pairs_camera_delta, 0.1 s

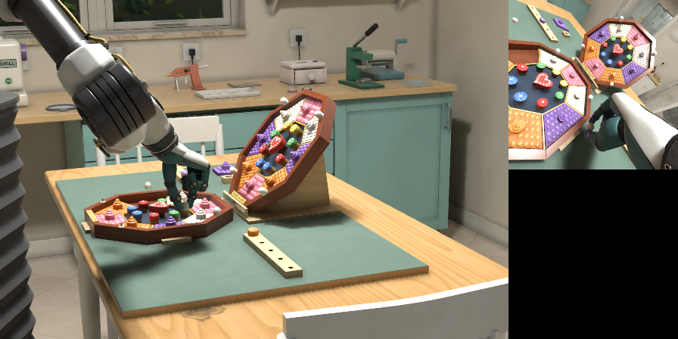R -138 66 1677, 3 97 24, 71 -19 68, 2, tips 15 34 124, 16 60 125, 6 44 69, -10 40 61, -21 40 55. Base. Camera 1331, -2 -97 -24

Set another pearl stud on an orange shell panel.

position x=-51 y=-3 z=+3 rotation rx=-0.3 ry=-13.0 rz=-2.6 grip=-2 thumb thumb_x=+1 thumb_y=+9 thumb_z=-3 index index_x=+1 index_y=-9 index_z=-3 middle middle_x=+0 middle_y=+0 middle_z=-2 ring ring_x=+0 ring_y=+0 ring_z=-3 little little_x=+0 little_y=+0 little_z=-1 | base forward=+0 left=+0 turn_left=+0.0
